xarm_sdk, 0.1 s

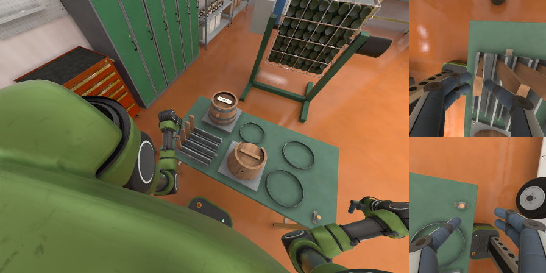R 427 -575 265, -23 -26 -94, -93 -24 30, 59, tips 0 -39 145, 12 37 146, -12 37 146. L 419 444 183, -22 -1 -98, 98 3 -22, 23, tips 0 21 146, 12 -19 146, -12 -19 147. Base. Camera 92 33 1004, 44 25 -86, 50 -87 0
right.set_servo_cartesian([427.3, -574.8, 264.6, 162.4, -10.9, -72.3])
right.set_gripper_position(396)
right.move_thumb(0.0, -38.7, 145.1)
right.move_index(11.5, 37.2, 146.4)
right.move_middle(-11.5, 37.2, 146.4)
left.set_servo_cartesian([418.9, 443.9, 182.8, -167.3, 0.0, 92.0])
left.set_gripper_position(155)
left.move_thumb(0.0, 20.6, 145.7)
left.move_index(11.5, -19.5, 146.4)
left.move_middle(-11.5, -19.4, 146.5)
base.move(0.0, 0.0, 0.0)

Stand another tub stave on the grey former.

right.set_servo_cartesian([427.3, -574.6, 264.8, 162.5, -10.8, -72.3])
right.set_gripper_position(400)
right.move_thumb(0.0, -38.6, 144.9)
right.move_index(11.5, 37.5, 146.4)
right.move_middle(-11.5, 37.5, 146.4)
left.set_servo_cartesian([419.4, 443.8, 182.6, -167.3, 0.0, 92.0])
left.set_gripper_position(141)
left.move_thumb(0.0, 18.1, 145.8)
left.move_index(11.5, -17.5, 146.4)
left.move_middle(-11.5, -17.5, 146.5)
base.move(-0.1, -0.2, 0.0)
